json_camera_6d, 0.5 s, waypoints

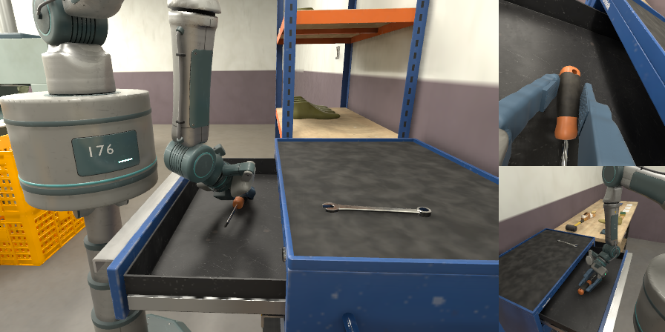R -2 70 788, 45 33 83, 89 -7 -45, 35. Camera 1194, -1 -95 -31
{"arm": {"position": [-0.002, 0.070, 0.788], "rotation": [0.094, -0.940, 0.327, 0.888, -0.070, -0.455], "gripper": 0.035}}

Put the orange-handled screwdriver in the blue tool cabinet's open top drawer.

{"arm": {"position": [-0.002, 0.079, 0.791], "rotation": [0.102, -0.939, 0.328, 0.885, -0.065, -0.461], "gripper": 0.045}}
